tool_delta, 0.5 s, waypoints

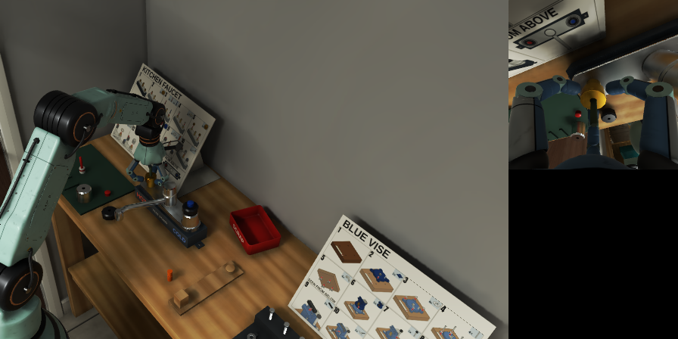R -217 1041 1177, 0 100 -1, -16 -1 -99, 41, tips 0 -28 132, 24 14 132, -25 15 132. Base. Camera 1125, 7 63 77, 99 -11 0

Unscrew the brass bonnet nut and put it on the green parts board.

R500500500500500501487t500507500i494497500m506496500 B500500500
